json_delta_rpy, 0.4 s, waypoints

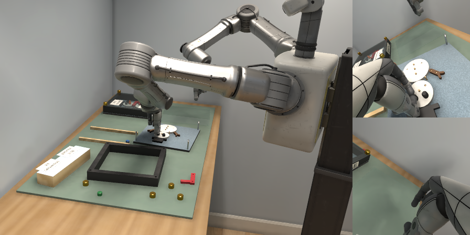R 538 -267 120, 0 0 -100, 27 -96 0, 21, tips 15 25 122, 17 77 124, 7 47 80, -11 44 71. L 572 27 40, -11 -5 -99, -42 91 0, 0, tips 18 -42 123, 19 -61 125, 7 -47 80, -11 -43 71. Base. Camera -131 1250 635, 42 -84 -35, -88 -47 6

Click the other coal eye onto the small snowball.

{"right": {"position": {"x": 0.0, "y": 0.1, "z": -0.1}, "rotation": {"roll": -0.1, "pitch": 0.0, "yaw": 0.0}, "thumb": {"thumb_x": 0.5, "thumb_y": -0.1, "thumb_z": 0.1}, "index": {"index_x": 0.2, "index_y": -0.2, "index_z": 0.0}, "middle": {"middle_x": 0.0, "middle_y": -0.1, "middle_z": -0.1}, "ring": {"ring_x": 0.0, "ring_y": 0.0, "ring_z": 0.1}}, "left": {"position": {"x": -1.2, "y": 0.3, "z": -16.5}, "rotation": {"roll": 0.1, "pitch": 0.1, "yaw": 0.0}, "thumb": {"thumb_x": 1.0, "thumb_y": -6.0, "thumb_z": -2.2}, "index": {"index_x": 1.0, "index_y": 5.9, "index_z": -3.6}, "middle": {"middle_x": 0.0, "middle_y": 0.1, "middle_z": -1.2}, "ring": {"ring_x": 0.0, "ring_y": 0.0, "ring_z": -2.0}}}
